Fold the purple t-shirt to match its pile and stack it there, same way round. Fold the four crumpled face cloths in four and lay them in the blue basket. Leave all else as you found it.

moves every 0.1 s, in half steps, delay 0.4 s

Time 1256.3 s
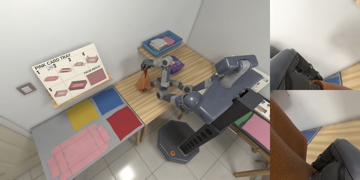C555 R525791456442534426421496561000t515537625i520550625m504549627r488547622l472549609e629750429 L524710456465594502574529439000t515463625i521449626m504450626r487453622l473451610e564740409

hold
hold
Rt502518493i500493497m500496496r500503500l500502500
Rt501504497i501506501m500507499r499511501l498511501
Rt500489499i501518501m500517499r499521501l498521501
Rt500486499i501522500m500520500r500522500l500519500
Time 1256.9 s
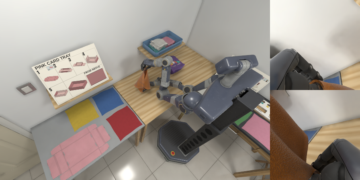C555 R525791456442534426421497561000t515537625i520550625m504550627r488547622l472549609e629750429 L524710456465594502574529439000t515463625i521449626m504450626r487453622l473451610e564740409

Rt500484500i501520498m500515499
Rt500492500i500510499m500509500l501507499
Rl501505499
Rm500502500
Ri500499500
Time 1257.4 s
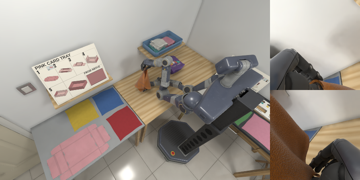C555 R525791456442534426421496561025t515527624i521566626m504567626r487568622l471569610e629750429 L524710456465594502574529439000t515463625i521449626m504450626r487453622l473451610e564740409

hold
hold
R523496514
R541494530
R549492538
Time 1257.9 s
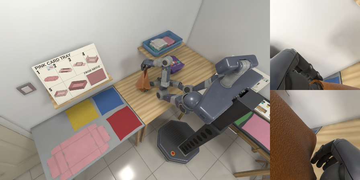C555 R525791456442534426421496561036t515521624i521572626m504572625r487572622l472575609e629750429 L524710456465594502574529439000t515463625i521449626m504450626r487453622l473451610e564740409

R549492538
R548492537
R547492535 L500498500500498500500
R547492535 L497496506507490499500
R545492534500502500500 L493496513514480497500
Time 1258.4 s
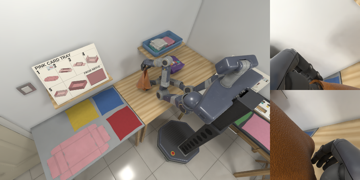C555 R533790463442534426421496561036t515521624i521572625m504572625r487572622l472575609e633753429 L524710456465594502574529439000t515463625i521449626m504450626r487453622l473451610e564740409

R533488518499510501500 L492496514517476497500
R518482499497518506500e513516459 L492496514517476497500
R511480489496520507500e517518449 L490496513517474497500
R511480489496522507500 L490496513516474496500
R510482490496522507500 L490498516516476496500
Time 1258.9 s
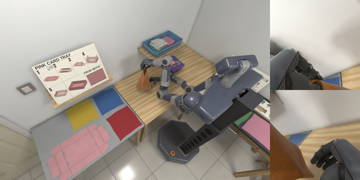C555 R545788473440534427422496562036t515521624i521572625m504572625r487572622l472575609e637756429 L522710458466594505580532449000t514463625i521449626m504450626r487453622l473451610e565739410

R510480490496522507500 L492498517518476496500
R511480492496522507500 L490496516518474496500
R510480490496522507500 L490496513517474497500
R510482490496522507500 L492496514517476497500
R511482489497522506500 L492498514516476496500
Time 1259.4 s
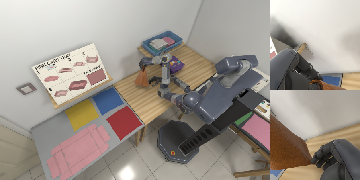C555 R548782471424527441438495578036t515521624i521572625m504572625r487572622l472575609e644762416 L519709463468594513591534477000t514462625i521449626m504450626r487453622l473451610e567738413

R511480489497520506500 L492496514516476496500
R510480490496520507500 L492496514517476497500
R510480490496522507500 L490498516517476497500
R508480489496522507500 L490496516518474496500
R510480490496522507500 L492496514518474496500
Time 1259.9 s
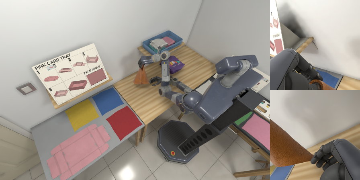C555 R550777469412521457456494589036t515521624i521572625m504572625r487572622l472575609e656766407 L516709468468593519595532505000t514462625i521449626m504450626r487453622l473451610e569734416

R510480490496522507500e531504492 L492496514516476496500
R510480490496522507500 L492498514516476496500
R508482489497520506500 L492498511517478497500
R507490493499512504500 L494498506510486499500
R501494496
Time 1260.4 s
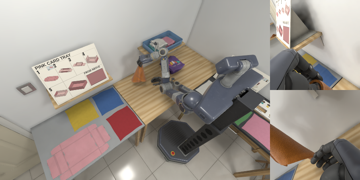C555 R552772468404514474474496596036t515521624i521572625m504572625r487572622l472575609e667768404 L513708472466590526592526530000t513462625i521450626m504450626r487453622l473451610e570729420

hold
R501498499500500500500
hold
hold
hold
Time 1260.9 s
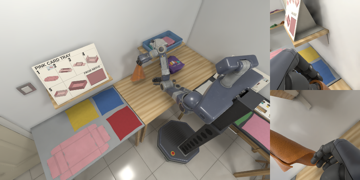C555 R553769467402510485485497599036t515521624i521572625m504572625r487572622l472575609e672768405 L511708475464589529588521543000t513462625i521450626m504450626r487453622l473451610e571726421

hold
R500498497
hold
hold
hold
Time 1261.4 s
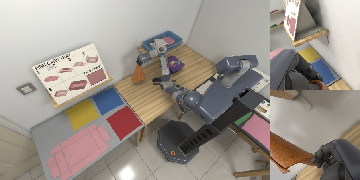C555 R553769467402510486485497599036t515521624i521572625m504572625r487572622l472575609e672768405 L511708475464589529588521543000t513462625i521450626m504450626r487453622l473451610e571726421

hold
hold
hold
hold
hold
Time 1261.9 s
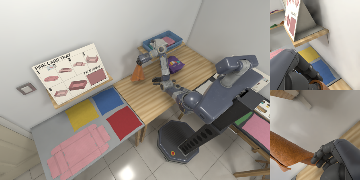C555 R553769467402510486485497599036t515521624i521572625m504572625r487572622l472575609e671768405 L511708475464589529588521543000t513462625i521450626m504450626r487453622l473451610e571726421

hold
hold
hold
hold
hold
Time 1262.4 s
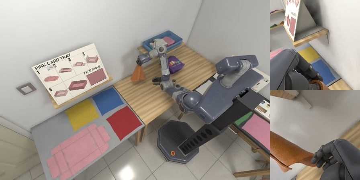C555 R553769467402510486485497599036t515521624i521572625m504572625r487572622l472575609e671768405 L511708475464589529588521543000t513462625i521450626m504450626r487453622l473451610e571726421

hold
hold
hold
hold
hold
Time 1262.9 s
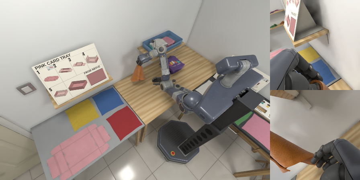C555 R553769467402510486485497599036t515521624i521572625m504572625r487572622l472575609e671768405 L511708475464589529588521543000t513462625i521450626m504450626r487453622l473451610e571726421

hold
hold
hold
hold
hold
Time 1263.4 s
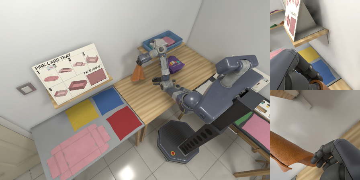C555 R553769467402510486485497599036t515521624i521572625m504572625r487572622l472575609e671768405 L511708475464589529588521543000t513462625i521450626m504450626r487453622l473451610e571726421

hold
hold
hold
hold
hold
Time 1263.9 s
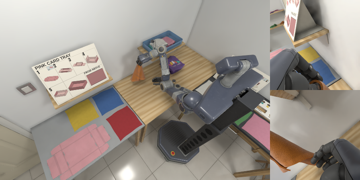C555 R553769467402510486485497599036t515521624i521572625m504572625r487572622l472575609e671768405 L511708475464589529588521543000t513462625i521450626m504450626r487453622l473451610e571726421

hold
hold
hold
hold
hold
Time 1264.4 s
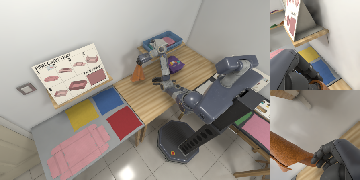C555 R553769467402510486485497599036t515521624i521572625m504572625r487572622l472575609e671768405 L511708475464589529588521543000t513462625i521450626m504450626r487453622l473451610e571726421

hold
hold
hold
hold
hold
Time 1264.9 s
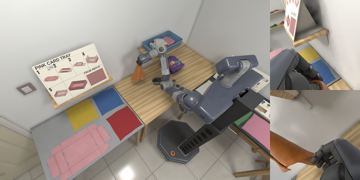C555 R553769467402510486485497599036t515521624i521572625m504572625r487572622l472575609e671768405 L511708475464589529588521543000t513462625i521450626m504450626r487453622l473451610e571726421

hold
hold
hold
hold
hold
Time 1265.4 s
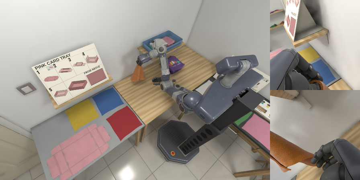C555 R553769467402510486485497599036t515521624i521572625m504572625r487572622l472575609e671768405 L511708475464589529588521543000t513462625i521450626m504450626r487453622l473451610e571726421

hold
hold
hold
hold
hold
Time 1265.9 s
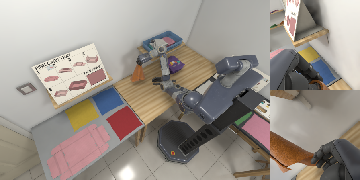C555 R553769467402510486485497599036t515521624i521572625m504572625r487572622l472575609e671768405 L511708475464589529588521543000t513462625i521450626m504450626r487453622l473451610e571726421

hold
hold
hold
hold
hold
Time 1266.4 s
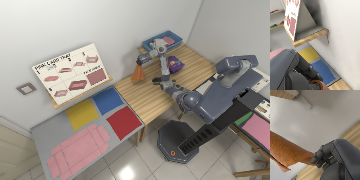C555 R553769467402510486485497599036t515521624i521572625m504572625r487572622l472575609e671768405 L511708475464589529588521543000t513462625i521450626m504450626r487453622l473451610e571726421

hold
hold
hold
hold
hold
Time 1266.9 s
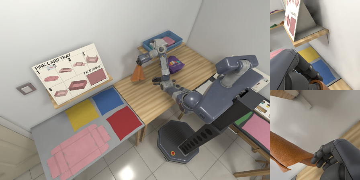C555 R553769467402510486485497599036t515521624i521572625m504572625r487572622l472575609e671768405 L511708475464589529588521543000t513462625i521450626m504450626r487453622l473451610e571726421

hold
hold
hold
hold
hold
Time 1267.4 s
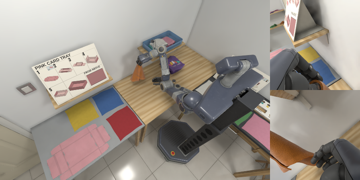C555 R553769467402510486485497599036t515521624i521572625m504572625r487572622l472575609e671768405 L511708475464589529588521543000t513462625i521450626m504450626r487453622l473451610e571726421

hold
hold
hold
hold
hold
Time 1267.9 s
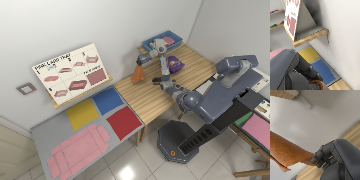C555 R553769467402510486485497599036t515521624i521572625m504572625r487572622l472575609e671768405 L511708475464589529588521543000t513462625i521450626m504450626r487453622l473451610e571726421

hold
hold
hold
hold
hold
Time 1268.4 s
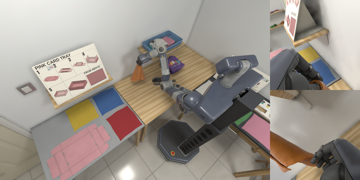C555 R553769467402510486485497599036t515521624i521572625m504572625r487572622l472575609e671768405 L511708475464589529588521543000t513462625i521450626m504450626r487453622l473451610e571726421

hold
hold
hold
hold
hold
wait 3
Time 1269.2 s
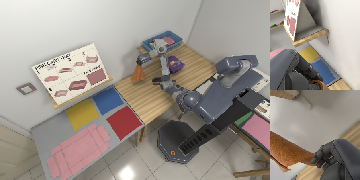C555 R553769467402510486485497599036t515521624i521572625m504572625r487572622l472575609e671768405 L511708475464589529588521543000t513462625i521450626m504450626r487453622l473451610e571726421

hold
R499500499m500499500l500499500e487496487
R489504500499502501500e452486458
R479504499499504507500e421470429
R476506496500506511500e412460432
R473506499501508510500t500501500i500499500e415456449
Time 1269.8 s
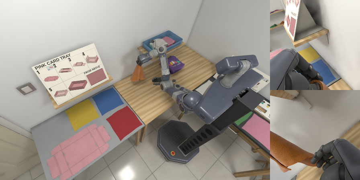C555 R552769467402510486485497599035t515521624i521572625m504572625r487572622l472574609e670768404 L511708475464589529588521543000t513462625i521450626m504450626r487453622l473451610e571726421

R463508500501510513500e404448463 L501500499
R453510501500512517500r500499500
R449510503500514520500
R449508503500512520500
R452500503500508514500
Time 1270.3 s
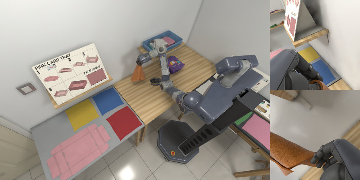C555 R545771467400500492492497600034t515522624i521571625m504571625r487572622l472574609e648757389 L511708475464589529588521543000t513462625i521450626m504450626r487453622l473451610e571726421

R459492501500504508500
R462490499500502506500
R462490499500502506500
R460490500501502507500
R460492500501500507500
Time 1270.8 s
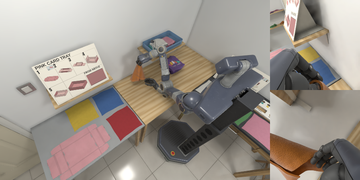C555 R530771469401484501502497600034t515522624i521571625m504571625r487571622l472574609e627745394 L511708475464589529588521543000t513462625i521450626m504450626r487453622l473451610e571726421

R460492500499500507500
R462492501499502507500
R462490501501502507500
R466488500500500506500
R482488499
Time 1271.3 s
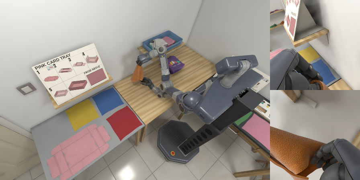C555 R518768469403478503503497600034t515522624i521571625m504571625r487571622l472574609e619740405 L511708475464589529588521543000t513462625i521450626m504450626r487453622l473451610e571726421

hold
hold
hold
hold
hold
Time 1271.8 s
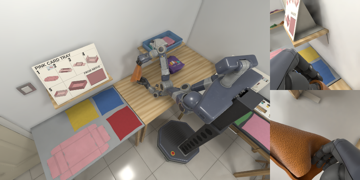C555 R512767470403475503504497600034t515522624i521571625m504571625r487571622l472574609e617738419 L511708475464589529588521543000t513462625i521450626m504450626r487453622l473451610e571726421

hold
hold
hold
hold
hold
hold
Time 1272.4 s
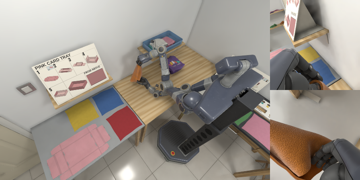C555 R512767469403475503504497600034t515522624i521571625m504571625r487571622l472574609e617738419 L511708475464589529588521543000t513462625i521450626m504450626r487453622l473451610e571726421

hold
hold
hold
hold
hold
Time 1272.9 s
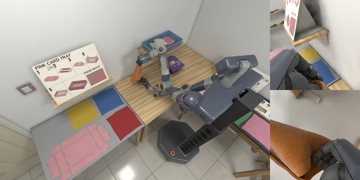C555 R512767469403475503504497600034t515522624i521571625m504571625r487571622l472574609e617738419 L511708475464589529588521543000t513462625i521450626m504450626r487453622l473451610e571726421

hold
hold
hold
hold
L503484497501498501500
L503468497503498503500
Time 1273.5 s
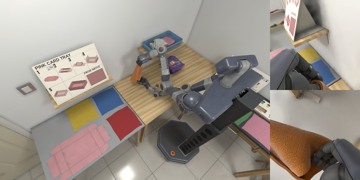C555 R512767469403475503504497600034t515522624i521571625m504571625r487571622l472574609e617738419 L511708475464589529588521543000t513462625i521450626m504450626r487453622l473451610e571726421

L504462499503498506500
L504464499503498506500
L504464499503498506500
L504464499503498506500
L504478499
hold
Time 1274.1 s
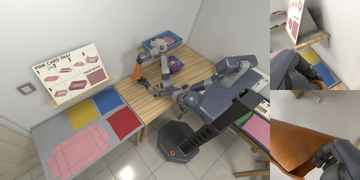C555 R512767469403475503504497600034t515522624i521571625m504571625r487571622l472574609e617738419 L511700475461587531586523545000t513462625i521450626m504450626r487453622l473451610e570723423

hold
hold
hold
hold
hold
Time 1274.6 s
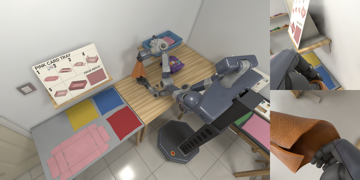C555 R512767469403475503504497600034t515522624i521571625m504571625r487571622l472574609e617738419 L511697475459586531585524546000t513462625i521450626m504450626r487453622l473451610e570720424

hold
hold
hold
hold
hold
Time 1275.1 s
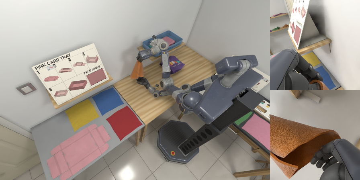C555 R512767469403475503504497600034t515522624i521571625m504571625r487571622l472574609e617738419 L511697475459586531585524546000t513462625i521450626m504450626r487453622l473451610e570720424

hold
hold
hold
hold
hold
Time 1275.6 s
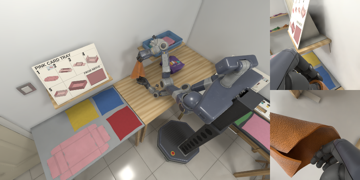C555 R512767469403475503504497600034t515522624i521571625m504571625r487571622l472574609e617738419 L511697475459586531585524546000t513462625i521450626m504450626r487453622l473451610e570720424

hold
hold
L503508500
L503520503
L503526503
